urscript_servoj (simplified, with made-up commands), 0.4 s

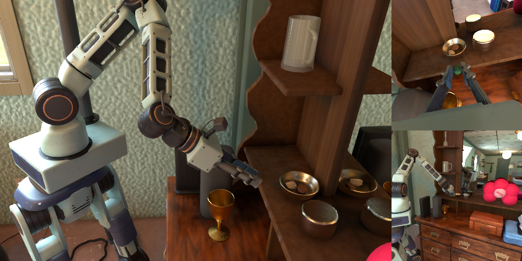R joints 110 -46 108 133 -58 -69 -125, 526 223 271, 56 58 -59, 73 -68 1, 25. Torso joints 420. Camera 826 -340 744, -57 66 -48, 76 65 0
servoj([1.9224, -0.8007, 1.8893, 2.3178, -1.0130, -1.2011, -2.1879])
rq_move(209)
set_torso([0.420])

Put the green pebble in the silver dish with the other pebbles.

servoj([1.8488, -0.8394, 1.9275, 2.1511, -0.8967, -1.0172, -2.0072])
rq_move(255)
